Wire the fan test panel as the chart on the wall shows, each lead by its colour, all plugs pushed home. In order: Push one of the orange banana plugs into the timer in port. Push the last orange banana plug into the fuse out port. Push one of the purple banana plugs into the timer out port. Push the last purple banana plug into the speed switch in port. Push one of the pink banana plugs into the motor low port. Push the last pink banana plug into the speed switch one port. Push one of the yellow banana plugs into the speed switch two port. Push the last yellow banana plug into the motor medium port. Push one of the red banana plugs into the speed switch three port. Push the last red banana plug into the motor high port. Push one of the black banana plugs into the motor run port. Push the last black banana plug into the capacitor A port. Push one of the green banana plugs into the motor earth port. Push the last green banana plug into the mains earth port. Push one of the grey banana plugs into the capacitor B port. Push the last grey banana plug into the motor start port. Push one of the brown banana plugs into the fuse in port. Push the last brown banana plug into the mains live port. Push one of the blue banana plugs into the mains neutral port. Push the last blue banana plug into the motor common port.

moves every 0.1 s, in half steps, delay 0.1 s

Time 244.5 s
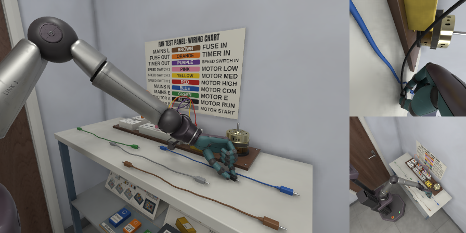C515 R541573362542562434585500553003t515533624i516558626m506543575r490540566l478539560e431483359

R493462507t501512496i502489496
R493454509m500500497r500500497
R494462505t501511497m500500497r500500497l501500497
Ri502489496m500500497
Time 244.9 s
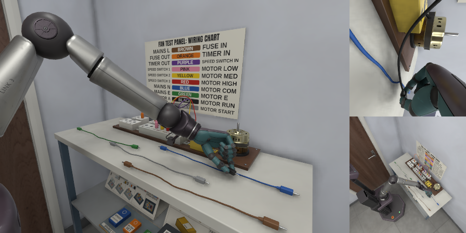C515 R540568363542562434585500553001t515534624i516557625m507544572r490540563l479539557e429481357

Rm500500497r500500497
Rm500500497r500501497l500500498
hold
Rm500500497r500501498l500501498
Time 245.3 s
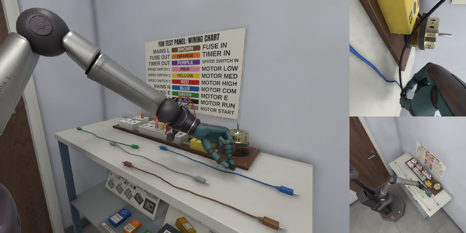C515 R540566364542562434585500553001t515534624i516557625m507544568r490540559l479539554e428480356

R496494506506500504500
R487484515519498514500m500500497r500501498
R478474524532496523500m500501498l500501499
R471464534545494532500
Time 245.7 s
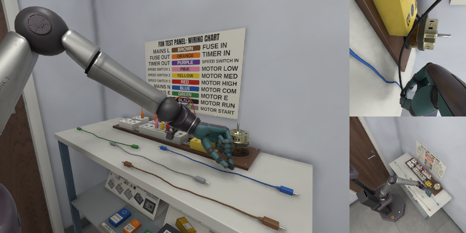C515 R539565365540565436585501553001t515534624i516557625m507544565r490541557l479540552e428479354

R469458539553492537500t502511497m500501499r499501499
R466456543557492541500
R466456543557492541500
R466456543557492541500
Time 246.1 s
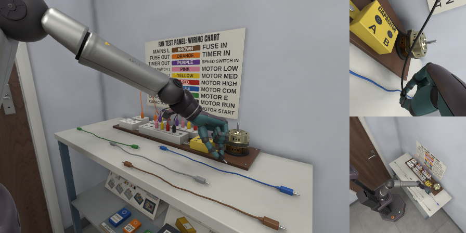C515 R533560372527587458582502557002t516534624i516557625m507545563r490542556l478541551e428474338

R466456543559492541500
R466458543559492541500e534518411
R466462543559492543500
R468462543559492543500
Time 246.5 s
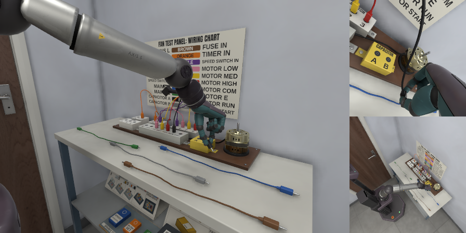C515 R527554381505599489579502561002t516534624i516557625m507545563r490542556l478541551e432474323

R476462552559492543500
R488462565559492541500
R505470583557492541500
R524482598555492541500
